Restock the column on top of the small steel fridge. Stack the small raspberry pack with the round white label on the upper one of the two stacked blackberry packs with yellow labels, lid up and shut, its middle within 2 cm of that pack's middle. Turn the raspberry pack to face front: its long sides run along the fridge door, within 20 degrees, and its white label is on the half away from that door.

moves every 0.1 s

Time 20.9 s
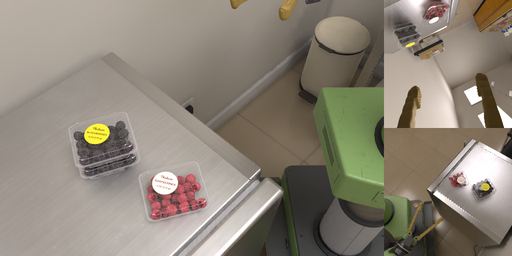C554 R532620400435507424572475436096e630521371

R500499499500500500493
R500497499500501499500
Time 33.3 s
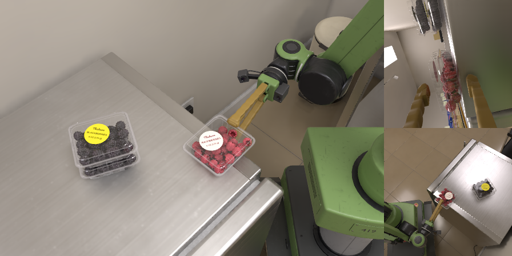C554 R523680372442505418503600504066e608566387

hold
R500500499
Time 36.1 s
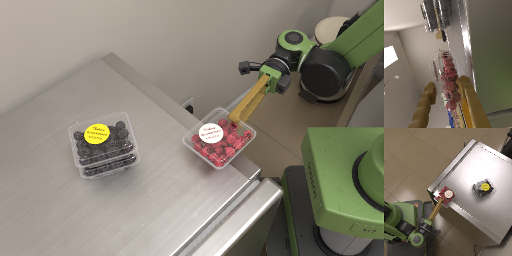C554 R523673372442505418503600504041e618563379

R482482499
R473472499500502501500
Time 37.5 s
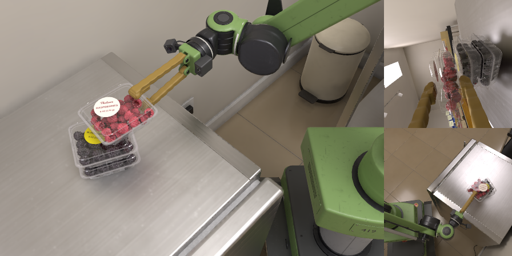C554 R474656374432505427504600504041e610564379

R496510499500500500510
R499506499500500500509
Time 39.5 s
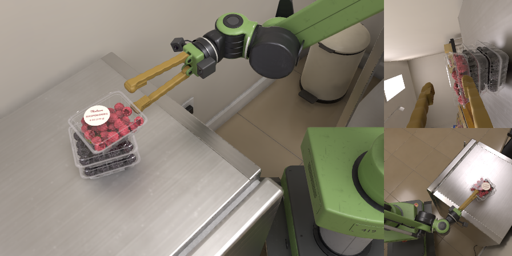C554 R472653374422505437504600503050e619563374

R488500490
R489500490
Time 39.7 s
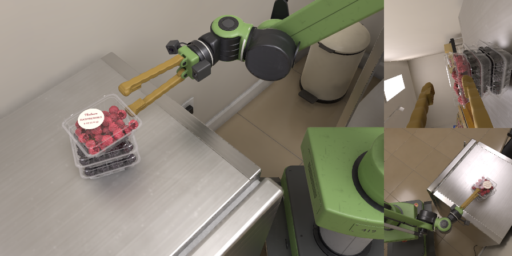C554 R469653372423505437504600503050e617563375

R490500491
R494500493
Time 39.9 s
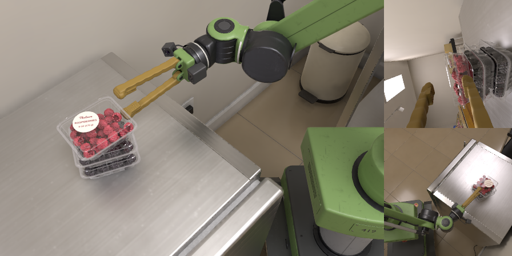C554 R467653370423505437504600503050e616563375

hold
hold
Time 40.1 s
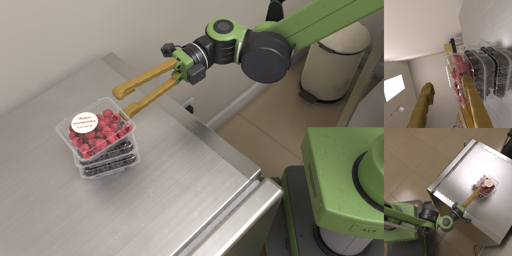C554 R467653370423505437504600503050e615563375

R506497504
R513495510500500500507
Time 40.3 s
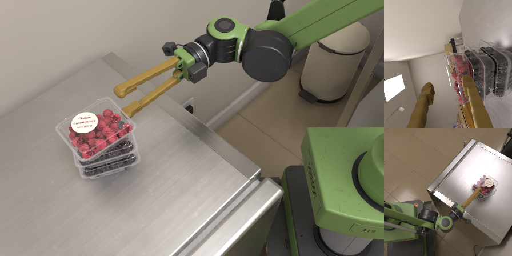C554 R469652372423505437504600503050e616563375

R520492515
R521491516501500500519
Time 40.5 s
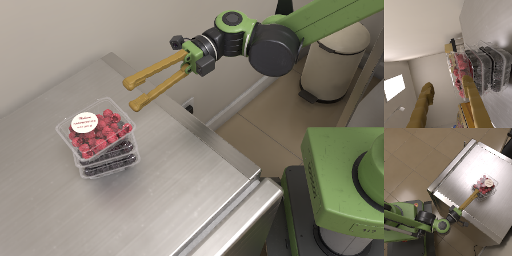C554 R473650375423506437504600503052e620563374

R521489515
R518489514501501499526
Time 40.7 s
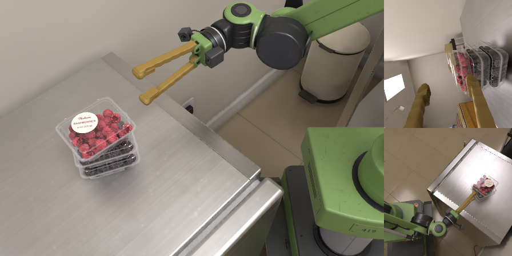C554 R478648379423506437505600504068e625562372

R517490513
R516490511501500499519
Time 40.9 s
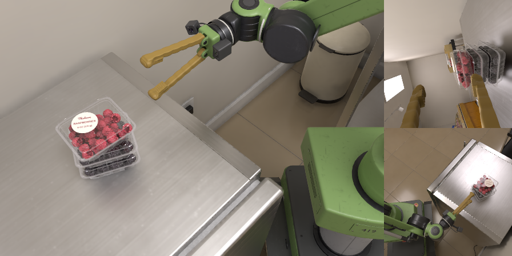C554 R481646382422507438506600505084e630562370

R514491511
R512491509500500499508
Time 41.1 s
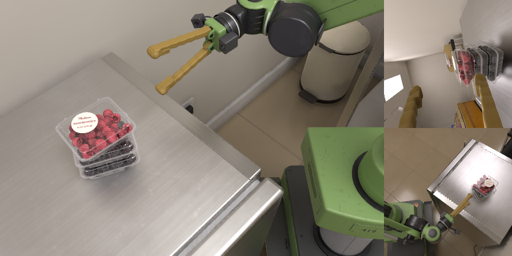C554 R484645383422508437506600505091e633562368

R509493507
R506495503
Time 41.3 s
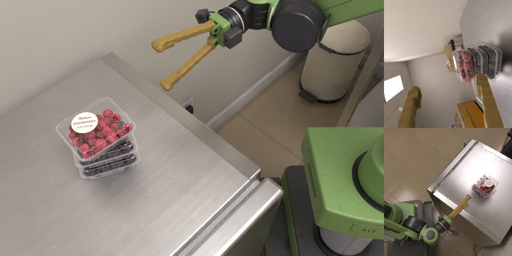C554 R486643385422509437507600505095e635562367

R503498501
hold
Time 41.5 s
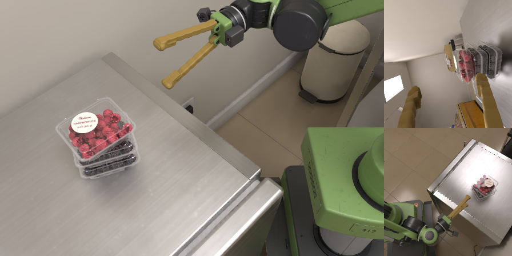C554 R487643386422509438507600505095e636562366

R500500499501500500500
R499500499
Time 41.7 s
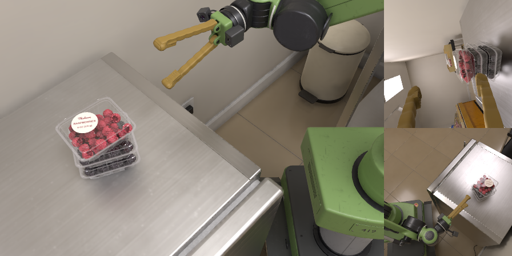C554 R487643386422509438507600506095e636562366

hold
hold
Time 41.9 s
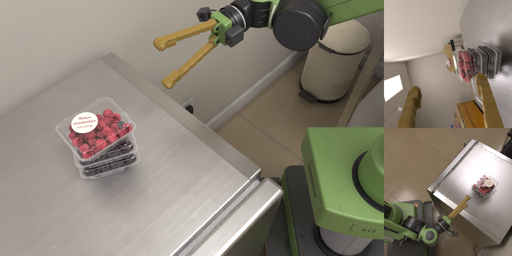C554 R487643386422509438507600506095e636562366

hold
hold
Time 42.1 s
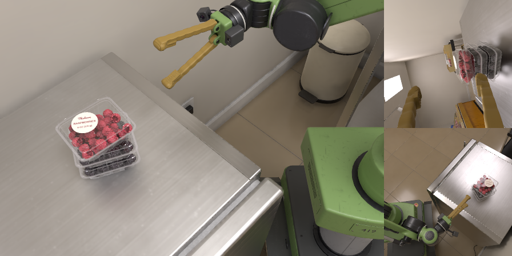C554 R487643386422509438507600506095e636562366

hold
hold
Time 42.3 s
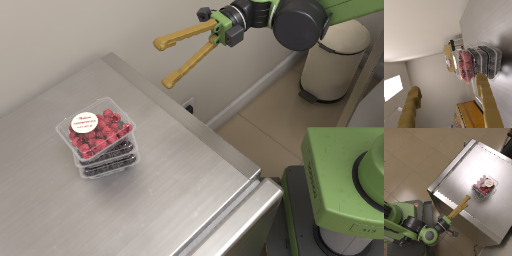C554 R487643386422509438507600506095e636562366

hold
hold
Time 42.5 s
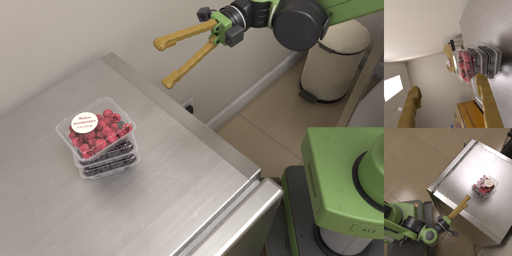C554 R487643386422509438507600506095e636562366

done
